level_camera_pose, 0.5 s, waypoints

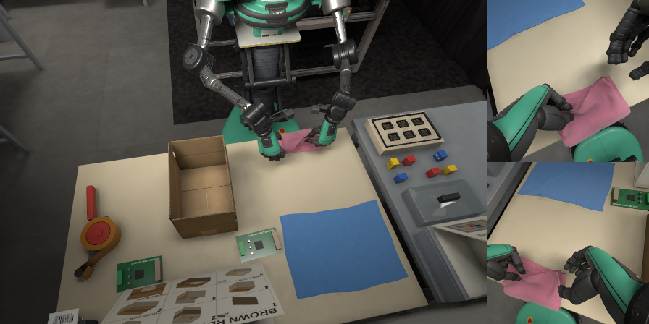R 142 836 571, 40 75 53, 13 53 -84, 34, tips 15 23 124, 21 71 125, 4 71 125, -13 72 122, -27 74 110. L 266 884 637, -38 81 45, -14 -53 84, 0, tips 16 -44 124, 23 -54 127, 2 -47 125, -13 -47 122, -27 -49 109. Base. Camera 1711, 0 86 51, 100 0 0
R536709393540575553513553416034t500500500i500500500m500500500r500500500l500500500 L567721409462581545486447584000t500500500i500500500m500500500r500500500l500500500 B500500500

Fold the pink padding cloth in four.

R533704390540575553513553416036t501499500i500501500m500501500r500501500l499501500 L566721409462581545486447584001t505462477i496527487m503510494l500499500
